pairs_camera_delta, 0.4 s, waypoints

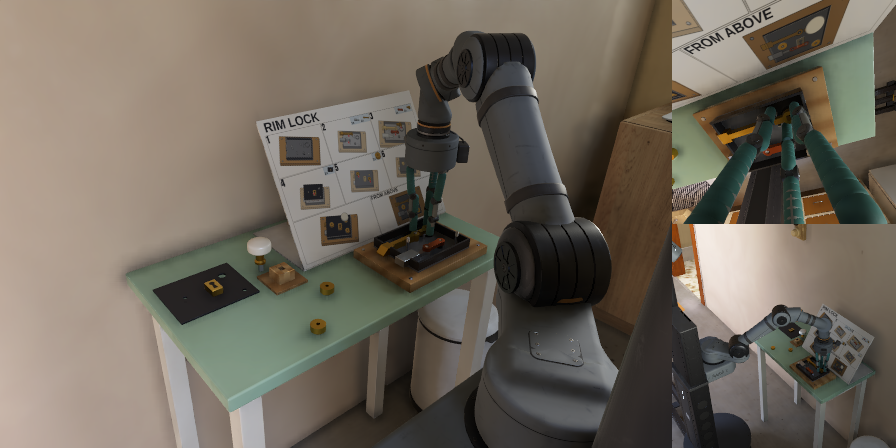R 184 1 1096, -1 88 47, 47 -41 78, 26. Base. Camera 558, 1 -88 -47

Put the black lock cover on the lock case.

position x=+0 y=-2 z=-1 grip=+15
